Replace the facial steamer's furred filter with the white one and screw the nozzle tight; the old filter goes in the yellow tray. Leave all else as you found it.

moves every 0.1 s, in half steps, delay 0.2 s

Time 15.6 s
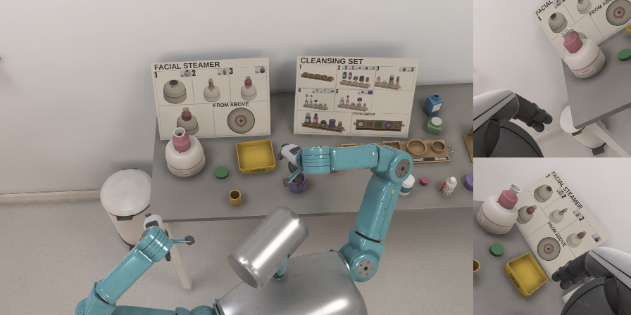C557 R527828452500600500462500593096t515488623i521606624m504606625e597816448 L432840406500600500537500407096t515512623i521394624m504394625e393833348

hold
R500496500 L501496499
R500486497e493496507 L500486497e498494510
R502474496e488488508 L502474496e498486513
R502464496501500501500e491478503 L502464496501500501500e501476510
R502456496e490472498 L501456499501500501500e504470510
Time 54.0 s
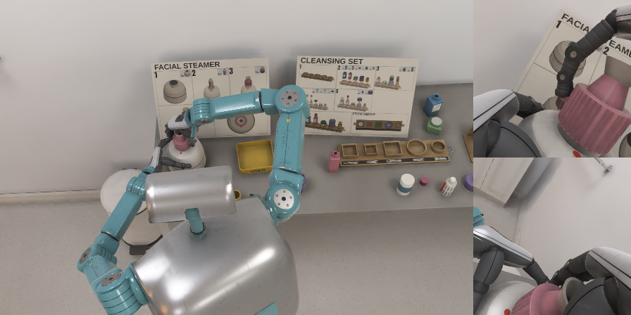C557 R439863511501600500420501561067t515506625i522587625m504588626e530801493 L436881510584534541544501410096t516520619i522386620m505384621e379866401

R498500502502598500500e427488504
R500500502502600500500t500499500i500499500m500499500
R500500502500580500500t500505500i500494500m500494500
R500500500500546498500t500511500i500488500m500488500e454494496
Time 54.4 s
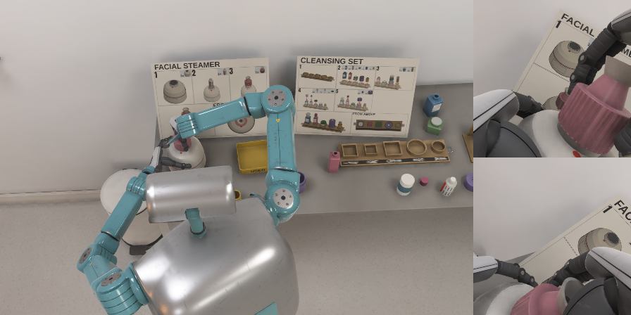C557 R438863511499600500486500599066t515506625i521587625m504587626e516800493 L436881510584534541544501410096t516520619i522386619m505384621e379866401

R502502500500516498500t500511500
R502500500500498498500t500498500i499500500 Lt498469506i498515505
R500500500500468500500t500507499i499495499m500497498
R500500500498432500500t501523496i499485497m501493497 Lt499467506i498516505m500518503
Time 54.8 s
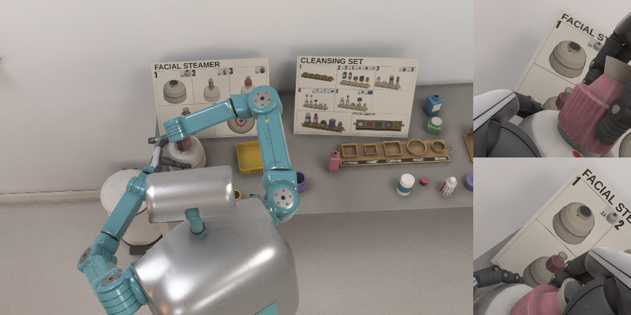C557 R438863511500600500498500600055t515510625i522581626m504579626e511799493 L436881510584534541544501410096t516520619i522387619m505385621e379866401

R502500498498408500500t502538491i499476495m501488496e578506500
R502498498500400500500t502539490i499474495m501487497
R500498500500402500500t502540489i499472494m501485497
R500498500500410502500t502539489e545502494
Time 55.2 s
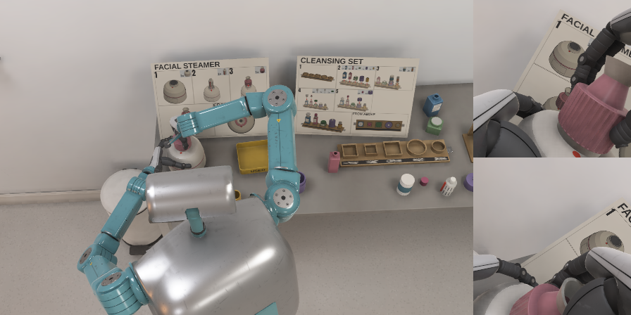C557 R438863511501600500442500581052t516513624i521580625m504579625e525801493 L436881510584534542544501410096t516520619i522386620m505385621e379867401

R500498500500416502500t502537490i500473494
R502498500500420500500t502535491i500475495m501486497
R502498502498422500500t502531493i499478496m500487497
R500498500498420500500t501527494i499480496m500488497e487552509
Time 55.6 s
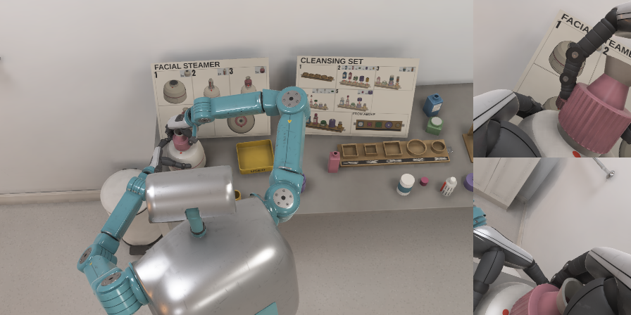C557 R438863511500600501405500531052t515513624i522580625m504579626e532803493 L436881510584534542544501410096t516520619i522386620m505385621e379866401

R500498500498414500500t501525495i499482497m500489497
R502498502498408500500t500523496i499483497m501490498
R502496500500402500500
R502496500500400500500 Lt498469506i499515505
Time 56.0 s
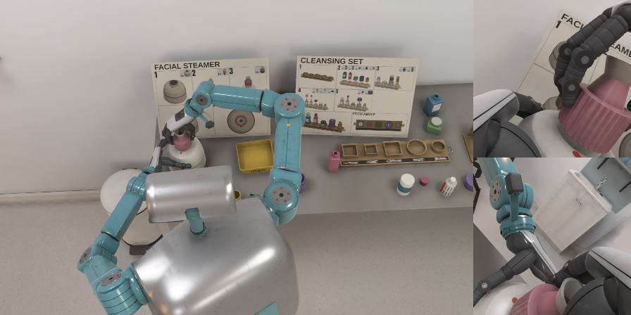C557 R438863511500600500405500469052t516513624i522580625m504579626e526813494 L436881510584534541544501410096t516520619i522386620m505384621e379866401

R500496502500398500500t501525495i499481497
R500500502502398500500t502529494i499480496m500488497e381494486
R500502500502400498500t502532493i499478496m500487497 Lt498471506i499514505m500517503
R500498500502420498500t502533493i499477496
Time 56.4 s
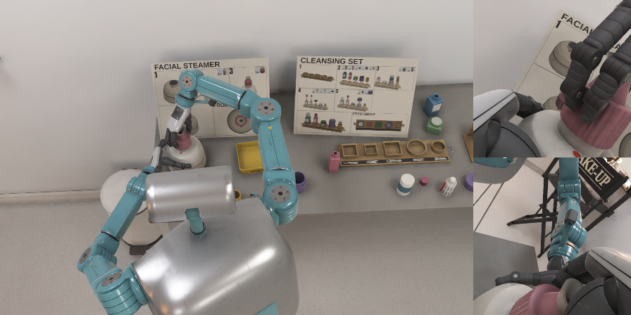C557 R438863511499600500451499413052t515513624i521580625m504579626e504815494 L436881510584534541544501410096t516520619i522386620m505384621e379866401

R500498500500458498500 Lt498472506i499513504
R502500500502486498500
Rt502531493i499479496m501489497 Lt497473506m500516503
R500500502t502530494i499480496
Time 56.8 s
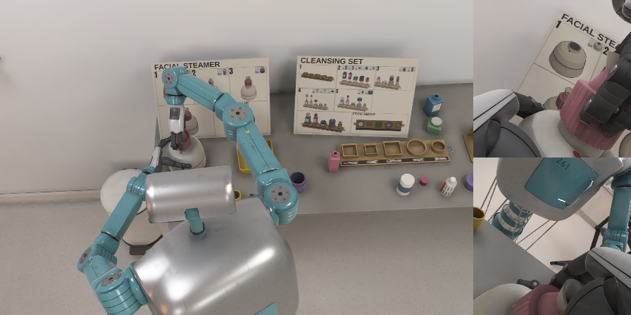C557 R439862511499600499486499401052t515512624i521579625m503578626e490815490 L436881510584534542544501410096t516520619i522386620m505385621e379866401

Rt502529494i499481496 Lt498470506i498514504m500517503
Rm501490497
R500496502t502528495 Lt498468506i498515505m500518503
R500488502 Lt498466506i499516505
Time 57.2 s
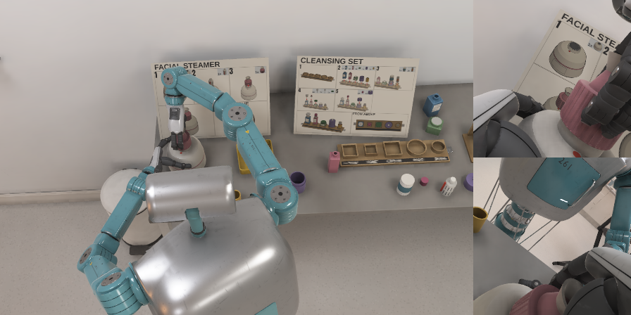C557 R439862511500600500487500401052t515512624i521579625m504578626e489815490 L436881510584534541544501410096t516520619i522386619m505384621e379866401

R500474500 Lt498465506i499518505m500519503
R502460498500502500500t503530494 Lt498464506
R507458489500506500500e529474510
R518470471500516500500
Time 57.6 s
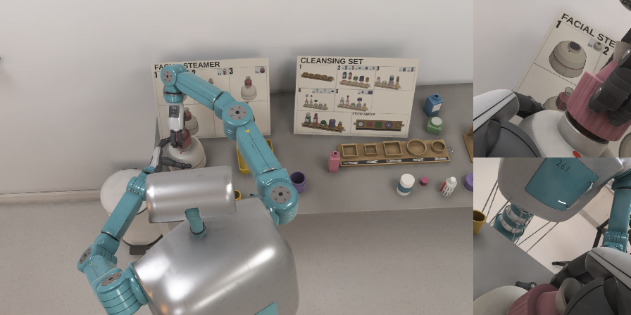C557 R439857511500600500486500401052t515512624i521579625m504578625e490812490 L436881510584534541544501410096t516520619i522387620m505385621e379866401

R530484454500526500500
R539494441498534500500
R544498431498538500500e624500510
R544500427498540500500e618496500
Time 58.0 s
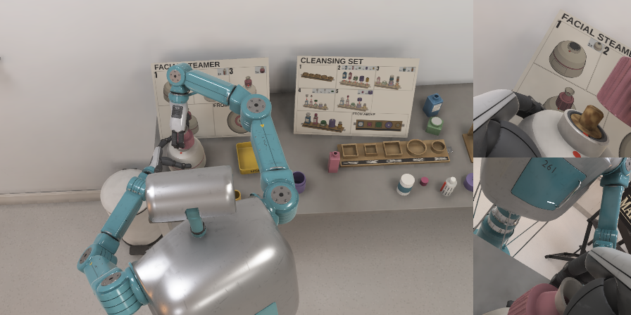C557 R444853502500600501469501405052t515512624i521579625m504578625e509810494 L436881510584534541544500410096t516520619i522387620m505385621e379866401

R544506429498540502500 Lt499465506i498517505
R542516433498540502500
R537530441498540502500 Lt498467506i498516505
R530548450498538500500
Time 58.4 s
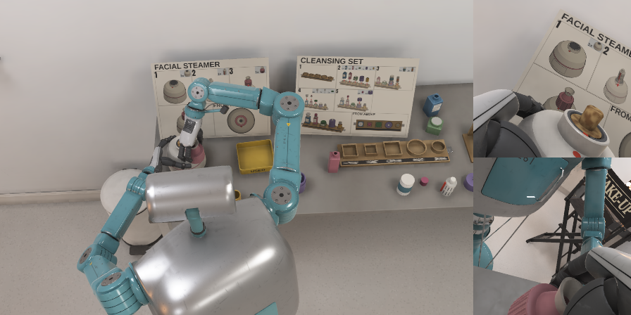C557 R453854487500600501443501418052t515512624i521579625m504578625e533810493 L436881510584534541544500410096t516520619i522387619m505384621e379866401

R525562458498536500500 Lt498469506i499515505m500518503
R523570464498532502500e550518482
R516576473498526502500 Lt498470506m500517503
R509582485500514500500 Lt498471506i498514505
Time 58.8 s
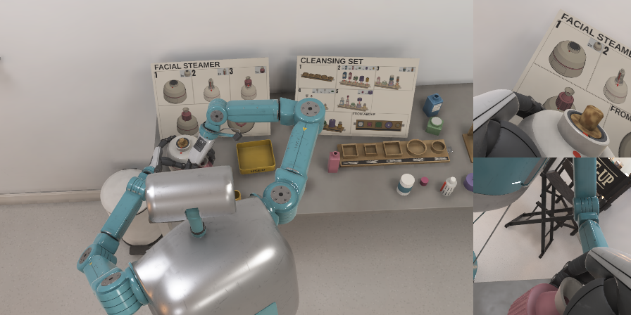C557 R459867478500600501423501436052t515512624i521579625m504578625e546814489 L436881510584534541544501410096t516520619i522386619m505384621e379866401

R504584494500506500500
R502584500 Lt498472506i498513504
R500574502 Lm500516503
R500556500
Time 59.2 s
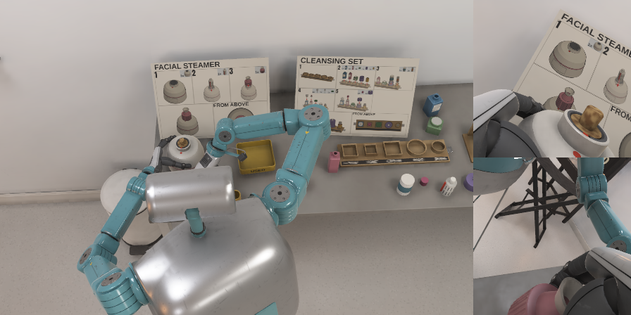C557 R460884476500600500419500442052t515512624i521579625m504578625e547821489 L436881510584534542544501410096t516520619i522386620m505385621e379867401

R500536500e494508502
R500522500 Lt498469506i499514504m500517503
R500510502t501517498i500489499m500495499
R502506500t500502500i500499500m500499500 Lt498468506i499515505m500518503
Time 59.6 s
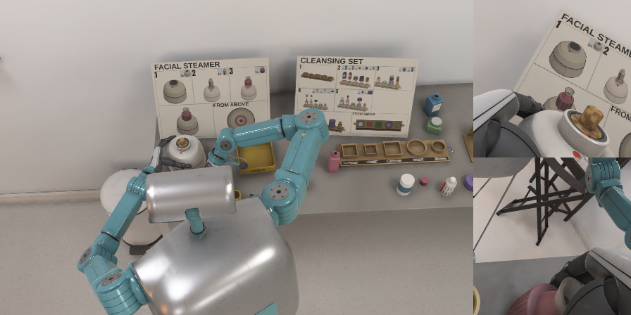C557 R460893476500600500419500442052t515512624i521579625m504578625e546824489 L436881510584534541544501410096t516520619i522386619m505385621e379867401

Rt500499500i500501500m500501500 Lt499466506i499517505
Rt500499500i500502500m500502500 Lt499465506m500519503
Rt500499500i500502500m500502500
R500502500t500498500i500502500m500503500 Li498518505
Rt500493500i500507500m500508500
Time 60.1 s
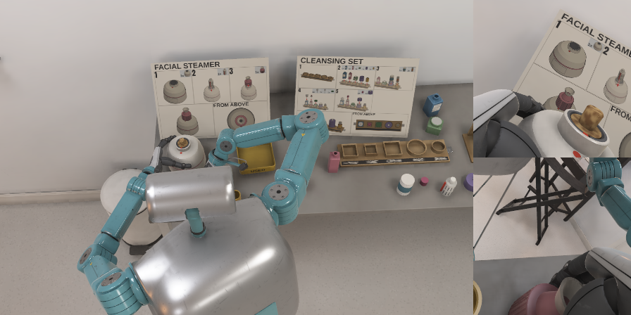C557 R460894476500600500419500442057t515509624i521582625m504580625e546824489 L436881510584534541544501410096t516520619i522387619m505385621e379867401

Rt500493500i500508500m500510500
Rt500496500
R500498502
R500486502
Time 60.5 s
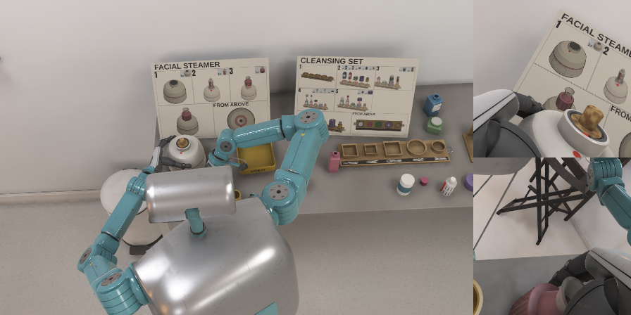C557 R460894476500600500419500442071t515503625i521589625m504588625e546824489 L436881510584534541544501410096t516520619i522387619m505385621e379867401

R500470500
R500448500 Lt498466506i499516505
R500426502 Lt498467506m500518503
R497414508500504500500
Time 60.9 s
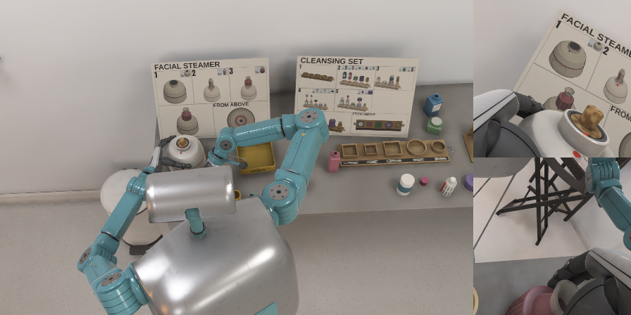C557 R460888476500600500419500442073t515503625i521590625m504590625e547822489 L436881510585534541544501410096t516520619i522387619m505384621e379867401

R491410513500512500500t500502500i500497500m500498500e506460498 Lt498469506i498515505
R484408527498522500500t500507500i500492500m500492500e500458500
R477406538498528500500t500511500i500488500m500488500e496462502 Lt498471506i499514505m500517503
R470412548500532500500t500511500i500488500m500488500e486466505
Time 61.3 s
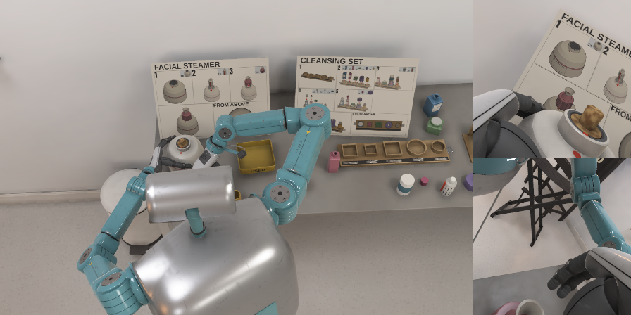C557 R459871478500600501415500447070t515504625i521588625m504589625e548814488 L436881510585534541544500410096t516520619i522386619m505384621e379866401

R467424556500534500500t500510500i500489500m500488500e479466506 Lt498472506i499513504
R458450569500534500500t500510500i500495500m500495500e465474511
R451476580500534500500t500502500i500496500m500496500e455482514 Lt498473506m500516503
R445492588500534500500t500503500 Lt498471506i498513504m500517503
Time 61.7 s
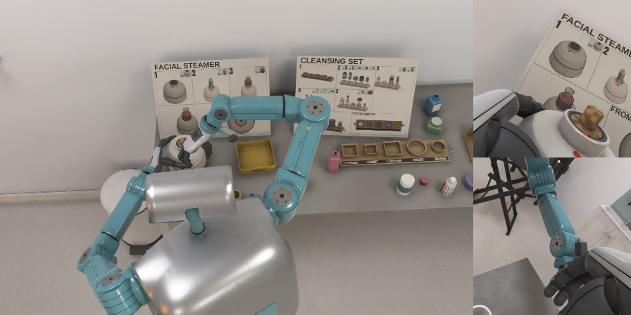C557 R452853489500600500405500468042t515517625i521574625m504574625e544807490 L436881510584534541544501410096t516520619i522386620m505385621e379867401

R447500590502534500500m500499500 Lt499469506i498515505
R456502573502526500500t501510498i499494499m500497499 Lt499468506m500518503
R470502550502518500500t500502500i500499500m500499500 Lt499467506i499516505
R486502525i500501500
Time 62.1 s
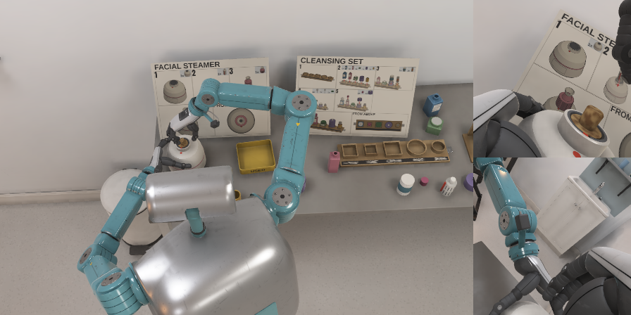C557 R441851507501600499400501492036t515521625i521571625m504572625e532806493 L436881510584534541544501410096t516520619i522386620m505385621e379867401

R495502510502504502500
R500502502
hold
hold
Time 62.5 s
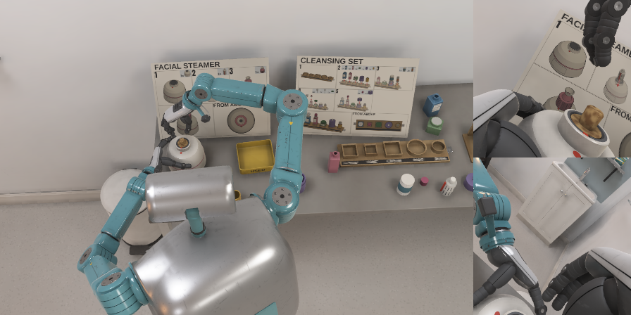C557 R438851511500600500400500499034t515523625i521571625m504571625e531806493 L436881510584534542544501410096t516520619i522386620m505385621e379867401

hold
R502510500t500502500
R502522500t500508499i500496500m500498500
R502536500t500502500i500498500
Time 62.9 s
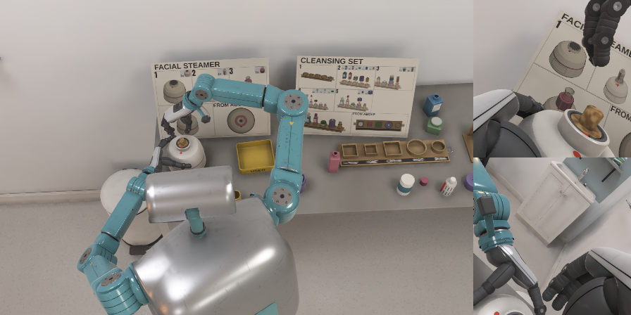C557 R438852511500600500400500499033t515523625i521571625m504571625e531806493 L436881510584534541544501410096t516520619i522386620m505384621e379866401

R502544500t500506499i500497500e498510502 Lt499469506i498515505
R500544500t500498500i500499500m500499500
R500538500
R500530500i500501500 Lt498471506i499514504m499517503
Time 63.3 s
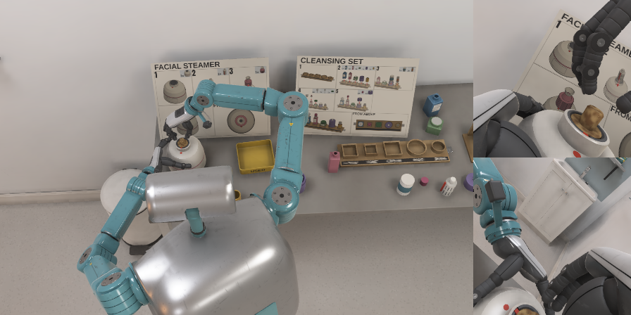C557 R438860511500600500400500499026t515528624i521568625m504569625e531809493 L436881510584534541544501410096t516520619i522386620m505384621e379866401

R500518500 Lt498472506
R500508500 Li499513504
Lm500517503
Lt498471506i499514504
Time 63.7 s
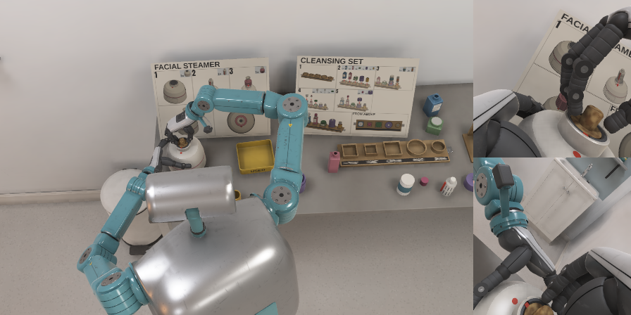C557 R438865511500600500400500499029t515525624i521569625m504569625e531811494 L436881510585534541544501410096t516520619i522386619m505384621e379866401

Rt500505500i500495500m500495500
Rt500510500i500489500m500489500 Lt499469506i498515505m500518503
Rt501508498i500495499m500498499 Lt499467506i498516505
Rt500501500i500499500m500499500 Lt499466506m500519503
Ri500499500m500497500
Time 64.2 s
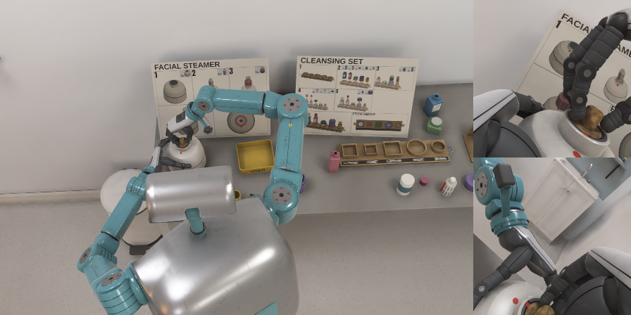C557 R439865511500600500400500499015t515532624i521561625m504561625e531811494 L436881510584534541544501410096t516520619i522387619m505385621e379866401

Rt501512497i499490498m500494499
Rt503527489i499481493m501491496
Rt504531486i499480491m501491496
Rt504529487i499479491
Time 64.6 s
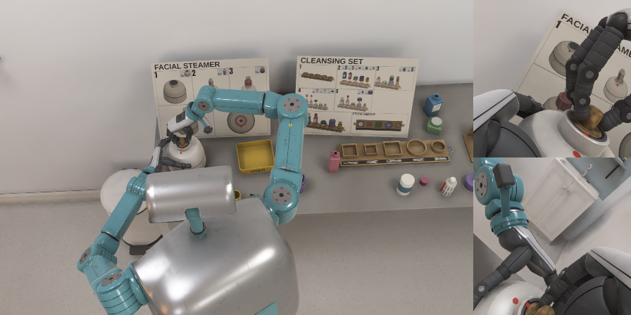C557 R439865511500600500400500499011t515534624i521560625m504559624e531811494 L436881510584534541544501410096t516520619i522386619m505385621e379866401

Rt503528488
Rt503527488i497481491
Rt503526489i497483493
Rt504524490i498484493m500493497
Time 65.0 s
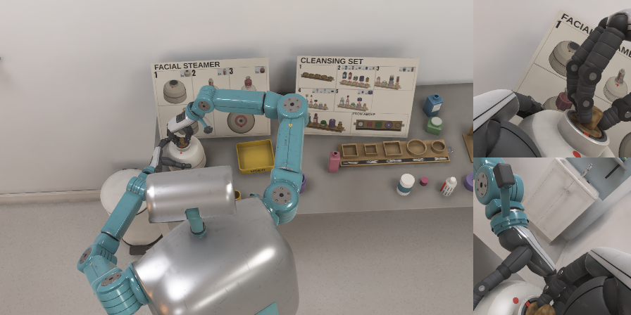C557 R439865511500600500400500499009t515534623i522558625m505559624e531811494 L436881510584534541544501410096t516520619i522386619m505384621e379866401

R500494502
R500484502t503522491i498485494m500494497 Lt498468506i499516505m500518503
R500470500
R500454500t503521492i498486495m500494498 Lt498470506i499515505
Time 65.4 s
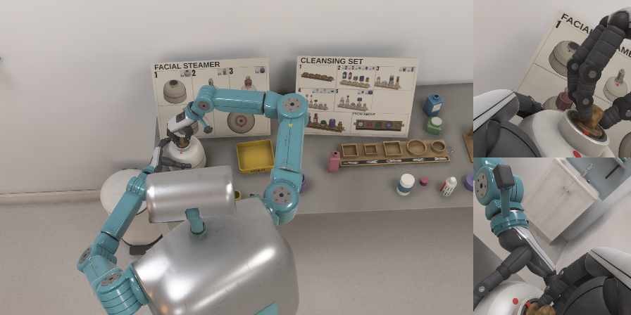C557 R439863511500600500400500499010t515534623i522559625m504559624e531811494 L436881510585534541544501410096t516520619i522386619m505384621e379866401

R500442500
R500436502t503520493
R508440501t503519493m501495497e502470496 Lt498471505i499513504m499517503
R522446500t502518494i499486495 Lt498472506
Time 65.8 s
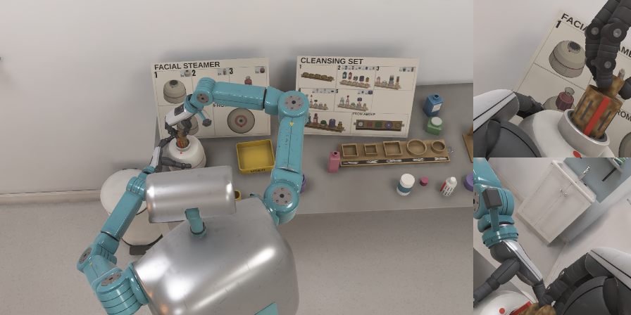C557 R439852511500600500400500499010t515535623i521560625m504559625e531806493 L436881510585534541544501410096t516520619i522386620m505384621e379866401

R546460502t502517494i499487495m501495498
R574476502 Lt498471506i499514505
R594490502 Lt498469506i499515505m500518503
R602498502
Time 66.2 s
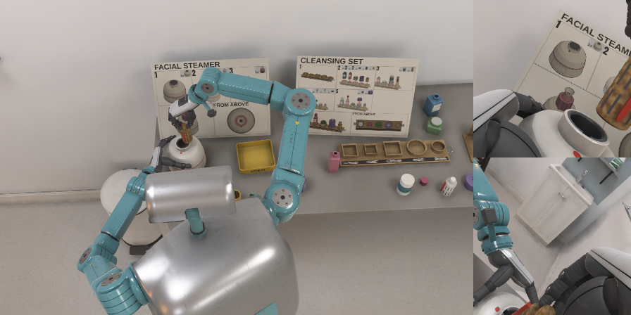C557 R448843511500600500400500499010t515534624i521560625m504559624e539803491 L436881510585534541544501410096t516520619i522386620m505385621e379867401

R604500502e583512463
R606502501e578510458
R602506500
R598514502
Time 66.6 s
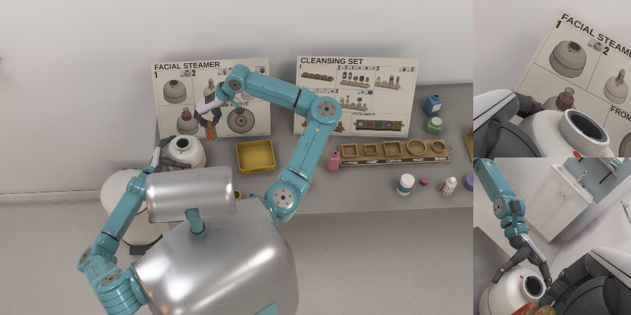C557 R473843511499600501400499499010t515534624i521560625m504559625e557806483 L436881510584534541544501410096t516520619i522386620m505385621e379866401

R586534503
R574558502
R566574501
R560580501
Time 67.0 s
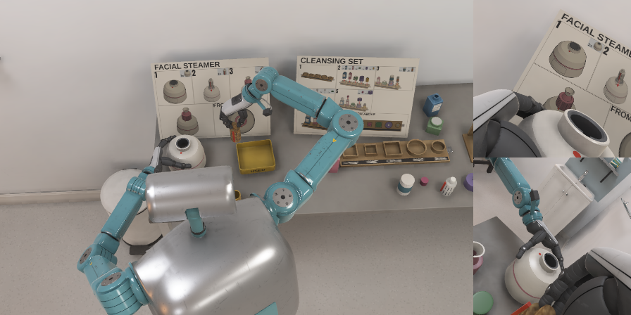C557 R489850512499600500400499499010t515534624i521560625m504559625e570811473 L436881510584534541544501410096t516520619i522386620m505385621e379866401

R550572500500500498500
R536552501
R522530502
hold
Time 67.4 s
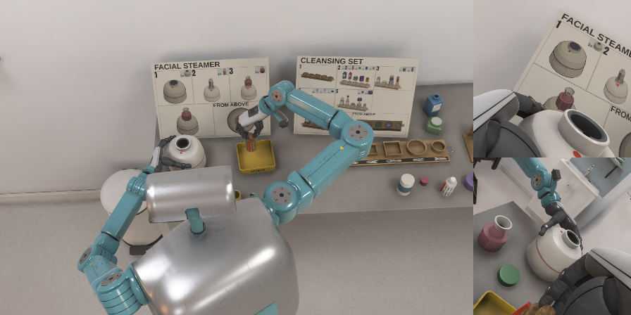C557 R500864512500600500400500498010t515534624i521560625m504559625e576815467 L436881510584534542544501410096t516520619i522386620m505385621e379866401

R502502500
hold
Lt499468506
R500506500
R500516500
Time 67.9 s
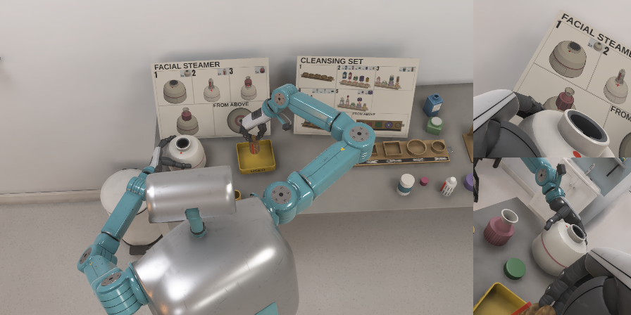C557 R501866512500600500400500499010t515534624i521560625m504559625e576815467 L436881510584534542544501410096t516520619i522386620m505385621e379866401

R500530500
R500544502 Lt499467506i498516505
R500548502
R500540500
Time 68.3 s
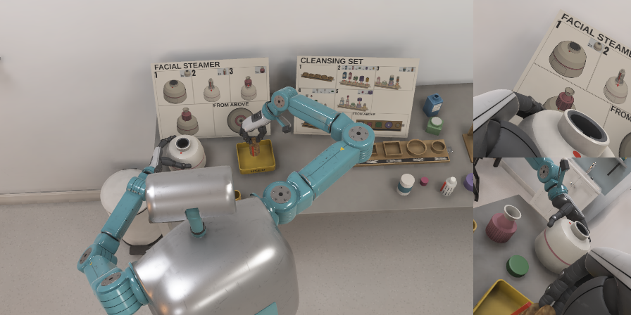C557 R501873512500600500400500499010t515534624i521560625m504559625e576816467 L436881510584534542544501410096t516520619i522386620m505385621e379866401

R500526500
R500516500
R500508500t501509498i500493498m500498499
R500504500t500499500i500499500m500499500
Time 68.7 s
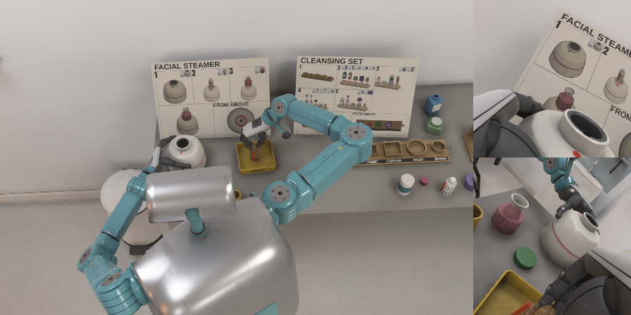C557 R501878512500600500400500499010t515534624i521560625m504559625e576817468 L436881510584534542544501410096t516520619i522386620m505385621e379866401

Ri500501500m500501500
Rt500499500i499502500m500502500
Rt500499500i500502500m500503500
Rt500498500i500503500m500503500
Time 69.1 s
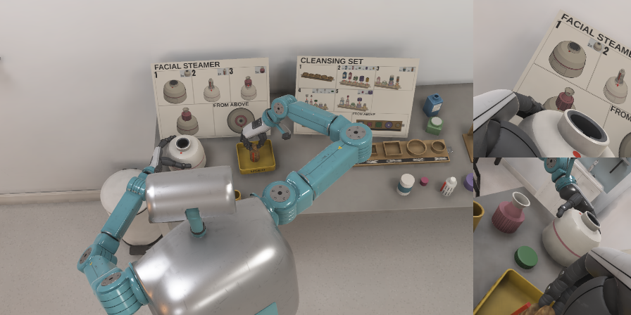C557 R501879512500600500400500499015t515532624i521562626m504560625e575817468 L436881510584534541544501410096t516520619i522386620m505384621e379866401

Rt500491499i500509499m500509500
Rt500490500i500510500m500510501
Ri500507500 Lt498469506i499515505
Rm500504500
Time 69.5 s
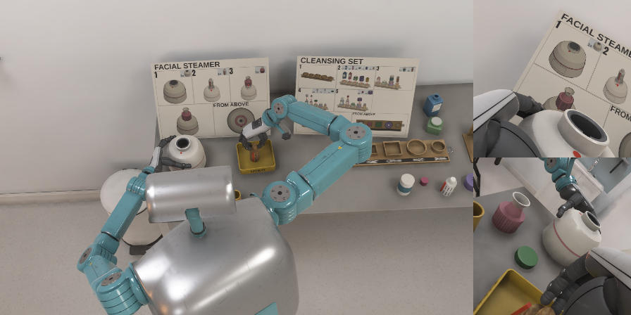C557 R501879512500600500400500499029t515525624i521569625m504568625e575817468 L436881510585534541544501410096t516519619i522386620m505384621e379866401

R500498502 Lt498470506i499514505
R500484502
R502466500 Lt498472506i499513504m500517503
R512446497500508500500 Lt498473506
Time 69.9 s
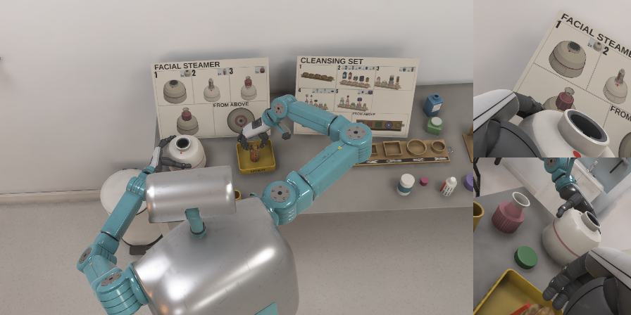C557 R501877512500600500400500499036t515521624i521572625m504572625e576816468 L436881510585534541544501410096t516520619i522386620m505384621e379866401

R525432494500518500500 Li499512504
R543434489500526500500
R559446487498534500500e541504437 Lt498471506i498512504
R574468482498538500500e542514425 Le498498502
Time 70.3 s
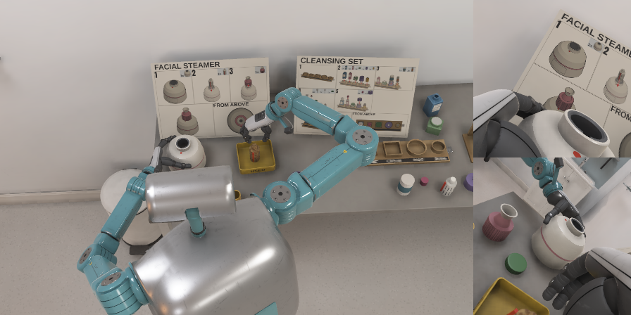C557 R508863510500600501401500513036t515521624i521572625m504572625e581815461 L436881510584534541544501410096t516520619i522386620m505385621e379866401

R584488481500538500500 Lt499469506i498514504m500518503
R588498479500538500500
R590502477500538500500
R590500479500536500500 Lt499467506i499516505m500519503
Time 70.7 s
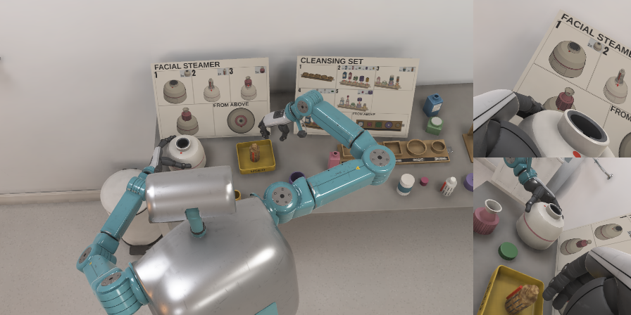C557 R523860507500600500407500538036t515521624i521572625m504572625e589818443 L436881510584534541544501410096t516520619i522386619m505384621e379866401

R592500479498536500500e515512417 Lt499466506
R592500479498538500500e508510422 Li499517505
R590500479500538500500e504510422
R590500477500538500500e500506426
